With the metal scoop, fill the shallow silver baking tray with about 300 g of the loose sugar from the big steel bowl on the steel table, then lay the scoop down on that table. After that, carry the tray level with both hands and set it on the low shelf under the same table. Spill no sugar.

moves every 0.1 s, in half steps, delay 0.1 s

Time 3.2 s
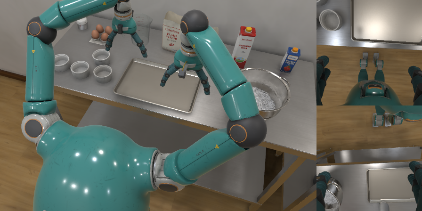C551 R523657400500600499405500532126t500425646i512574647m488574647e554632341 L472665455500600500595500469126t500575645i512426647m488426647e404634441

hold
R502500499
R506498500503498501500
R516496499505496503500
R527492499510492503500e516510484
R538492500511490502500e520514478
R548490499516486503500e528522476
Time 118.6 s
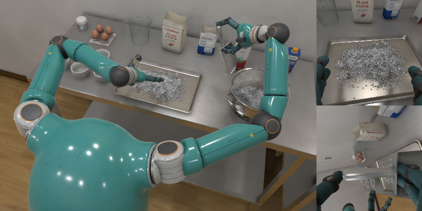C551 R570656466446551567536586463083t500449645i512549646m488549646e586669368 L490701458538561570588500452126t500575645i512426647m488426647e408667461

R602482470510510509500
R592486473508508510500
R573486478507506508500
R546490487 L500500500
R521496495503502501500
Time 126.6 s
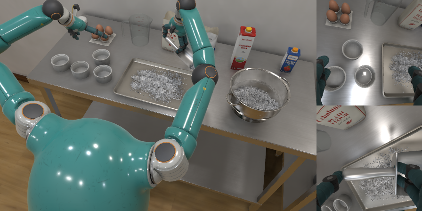C551 R519690500484595527567530432083t500449645i512549646m488549646e542663417 L427679497536582546592477468126t500575645i512426647m488426647e345658438

R457538546525500525500 L486496509
R465534539528500526500
R482516523528500526500
R497498505529500528500
R511484490529500528500
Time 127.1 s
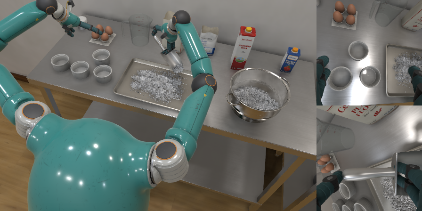C551 R507699511465581547557558442083t500449645i512549646m488549646e546677416 L422678500535582544592477470126t500575645i512426647m488426647e344658437

R518480483526500527500
R514478480526500527500
R508480480526500527500
R499482479526500527500
R495484479529498528500
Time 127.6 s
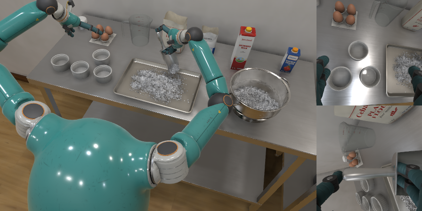C551 R510693508447555565539583460083t500449645i512549646m488549646e562691405 L422678500535582544592477470126t500575645i512426647m488426647e344658437

R490488478529498528500
R495490479526500527500
R502492474526500527500
R509496471528500526500
R514500468528500526500
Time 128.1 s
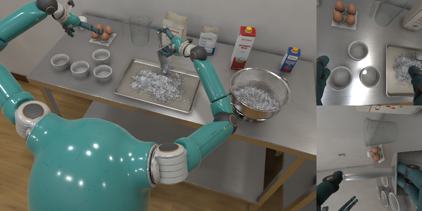C551 R508689502437523574516597484083t500449645i512549646m488549646e567707394 L422678500535582544592477470126t500575645i512426647m488426647e344658437

R516500467526500527500
R511504469526500527500e466588463
R500506475528500526500e446592472
R482508485525500525500e437582483
R470508493520500521500
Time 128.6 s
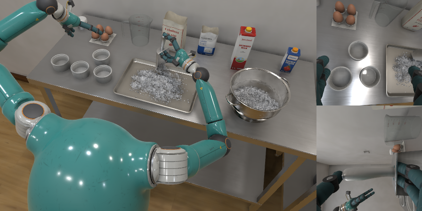C551 R511689494436487576491599509083t500449645i512549646m488549646e562729384 L422678500535582544592477470126t500575645i512426647m488426647e343658437

R472504497513500513500
R478500499508500506500
R487500500503500503500
hold
hold
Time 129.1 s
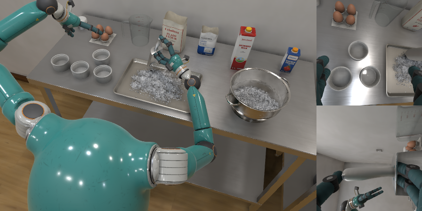C551 R505690493438472573480596520083t500449645i512549646m488549646e551739383 L422678500535582544592477470126t500575645i512426647m488426647e344658437

hold
hold
hold
hold
hold
